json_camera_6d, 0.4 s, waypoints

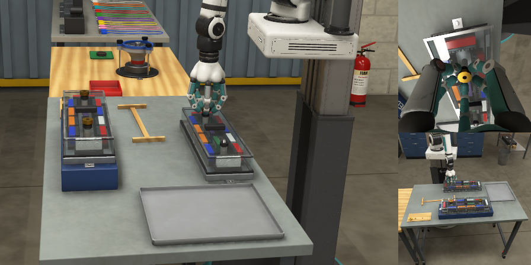R 22 -77 2049, -5 94 35, 60 30 -74, 33, tips 0 -24 146, 23 -7 147, 15 20 147, -15 20 146, -23 -8 146. Base. Camera 1583, 5 -94 -35
{"arm": {"position": [0.022, -0.077, 2.049], "rotation": [0.800, -0.172, 0.575, 0.599, 0.304, -0.741], "gripper": 0.033, "thumb": [0.000, -0.024, 0.146], "index": [0.023, -0.007, 0.147], "middle": [0.015, 0.020, 0.147], "ring": [-0.015, 0.020, 0.146], "little": [-0.023, -0.008, 0.146]}, "base": [0.000, 0.000, 0.000]}

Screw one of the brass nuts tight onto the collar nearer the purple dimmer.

{"arm": {"position": [0.021, -0.077, 2.049], "rotation": [0.068, -0.344, 0.936, 0.996, 0.073, -0.046], "gripper": 0.033, "thumb": [0.000, -0.024, 0.146], "index": [0.023, -0.007, 0.146], "middle": [0.014, 0.019, 0.146], "ring": [-0.014, 0.020, 0.146], "little": [-0.023, -0.008, 0.146]}, "base": [0.000, 0.000, 0.000]}
